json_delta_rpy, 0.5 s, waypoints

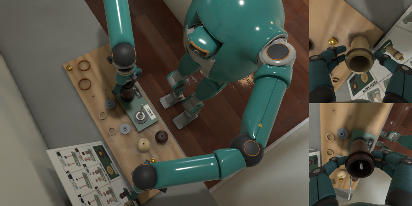R 467 -11 157, -3 -1 -100, -94 -34 3, 45, tips 0 -33 131, 12 29 130, -12 28 130. L 600 318 82, 0 0 -100, 87 50 0, 65, tips 0 41 141, 12 -40 141, -12 -40 141. Base. Camera 647 326 1010, -25 -24 -94, -84 54 9

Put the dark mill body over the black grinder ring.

{"right": {"position": {"x": 0.0, "y": 0.0, "z": -42.0}, "rotation": {"roll": 0.1, "pitch": -0.1, "yaw": -0.1}, "grip": 0.24, "thumb": {"thumb_x": 0.0, "thumb_y": 10.0, "thumb_z": -3.0}, "index": {"index_x": 0.0, "index_y": -8.7, "index_z": -2.8}, "middle": {"middle_x": 0.0, "middle_y": -8.6, "middle_z": -3.2}}, "left": {"position": {"x": -1.3, "y": 0.2, "z": -2.1}, "rotation": {"roll": 0.0, "pitch": 0.1, "yaw": 0.0}, "thumb": {"thumb_x": 0.0, "thumb_y": 0.1, "thumb_z": 0.0}, "index": {"index_x": 0.0, "index_y": -0.1, "index_z": 0.0}, "middle": {"middle_x": 0.0, "middle_y": 0.1, "middle_z": 0.1}}, "base": {"forward": -0.1, "left": -0.4, "turn_left": 0.0}}
